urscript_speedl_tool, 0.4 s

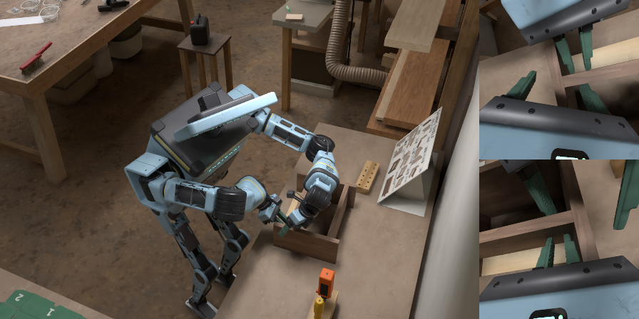R 109 1443 1176, 63 73 -25, -38 1 -93, 20. L 118 1414 1129, -45 89 4, 71 33 62, 85. Base. Camera 2312, -3 68 73, 100 5 0

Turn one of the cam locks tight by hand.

speedl(in_tool([0.000, 0.000, 0.000, 0.00, 0.00, 0.00]), a=5) # right
rq_move(209) # right
speedl(in_tool([-0.005, 0.004, 0.015, 0.00, 0.00, 0.00]), a=5) # left
rq_move(60) # left
set_base([0.000, 0.000, 0.000])
